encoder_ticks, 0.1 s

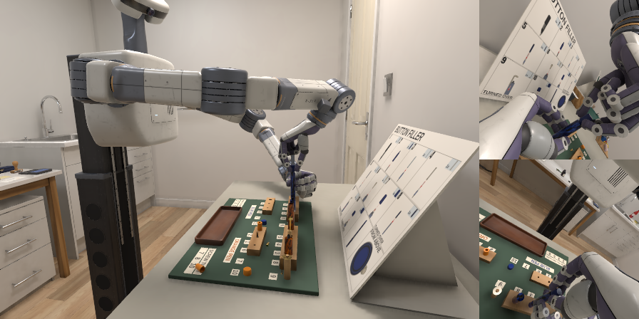R joints 83 9 -86 52 115 -110 -121, 544 -47 952, -2 0 -100, -98 18 2, 4, tips 15 36 125, 24 55 126, 6 56 126, -10 40 63, -21 39 57. L joints 68 29 -111 73 40 41 120, 545 -42 898, -39 -92 0, -92 39 1, 9, tips 16 -35 124, 24 -59 125, 7 -59 125, -10 -43 56, -22 -42 51. Torso joints 694. Base. Camera 570 -825 1121, -22 96 -18, 97 22 -3
2995,2145,1072,2640,3352,792,672,4,15,36,125,24,55,126,6,56,126,-10,40,63,-21,39,57,2820,2374,784,2884,2506,2516,3417,9,16,-35,124,24,-59,125,7,-59,125,-10,-43,56,-22,-42,51,694,0,0,2048

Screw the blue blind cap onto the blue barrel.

2993,2177,1075,2672,3380,843,757,0,16,46,122,23,51,124,6,52,124,-10,40,60,-20,39,55,2820,2373,784,2883,2506,2515,3417,0,18,-57,116,22,-47,121,6,-49,121,-10,-43,56,-22,-42,51,694,0,0,2048
